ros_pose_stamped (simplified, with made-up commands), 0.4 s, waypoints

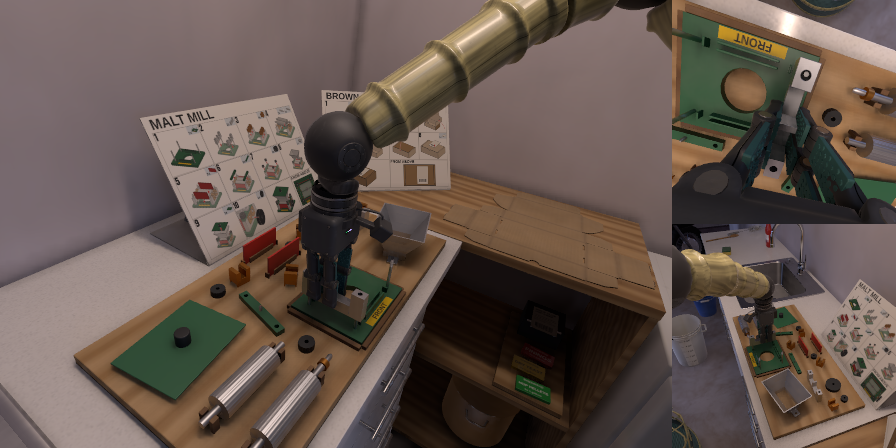R 724 -80 992, -1 -1 -100, 3 100 -1, 16. Base. Camera 519 311 1363, 40 -77 -50, -86 -50 9
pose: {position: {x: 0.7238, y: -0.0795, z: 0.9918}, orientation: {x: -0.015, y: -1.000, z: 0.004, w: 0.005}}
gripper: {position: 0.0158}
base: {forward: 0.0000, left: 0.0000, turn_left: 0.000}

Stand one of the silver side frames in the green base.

pose: {position: {x: 0.7232, y: -0.0796, z: 0.9698}, orientation: {x: -0.014, y: -1.000, z: 0.006, w: 0.000}}
gripper: {position: 0.0002}
base: {forward: 0.0002, left: 0.0000, turn_left: 0.000}
